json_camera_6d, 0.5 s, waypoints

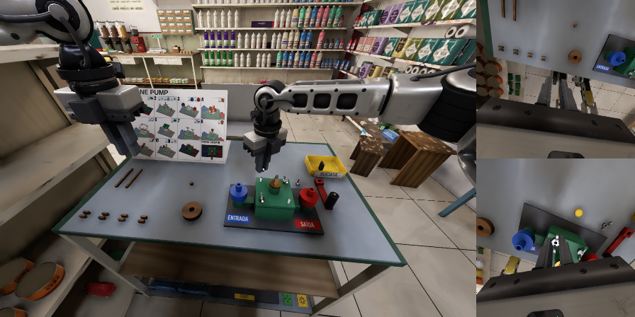R 73 25 484, 0 79 62, 86 -31 40, 13. L -230 -21 333, 0 78 62, 100 5 -6, 16. Base. Head -3 38. Camera 451, 0 -79 -62
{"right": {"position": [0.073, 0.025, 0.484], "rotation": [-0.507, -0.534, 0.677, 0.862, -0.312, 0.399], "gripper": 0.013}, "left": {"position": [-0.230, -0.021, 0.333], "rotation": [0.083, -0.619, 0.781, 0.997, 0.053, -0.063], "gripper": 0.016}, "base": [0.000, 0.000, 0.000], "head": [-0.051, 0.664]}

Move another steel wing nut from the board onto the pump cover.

{"right": {"position": [0.070, 0.043, 0.475], "rotation": [-0.636, -0.477, 0.606, 0.771, -0.391, 0.502], "gripper": 0.000}, "left": {"position": [-0.230, -0.021, 0.333], "rotation": [0.083, -0.619, 0.781, 0.997, 0.053, -0.064], "gripper": 0.016}, "base": [0.000, 0.000, 0.000], "head": [-0.053, 0.662]}
